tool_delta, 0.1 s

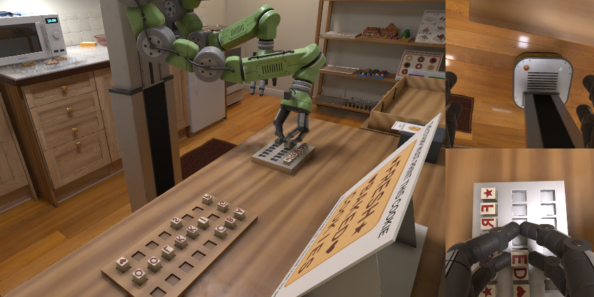R 191 424 882, -28 88 -37, -80 0 60, 0, tips 18 -6 146, 18 7 146, -18 16 146, -18 -17 146. L 158 359 1226, 0 100 0, -46 0 -89, 126, tips 18 74 147, 18 -74 147, -18 -74 147, -18 74 147. Base. Camera 486, -1 46 89, 100 2 0

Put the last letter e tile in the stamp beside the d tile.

R496500508500500500500t500502499i500497498m500495499r500504499 L500500500500500500500 B500500500
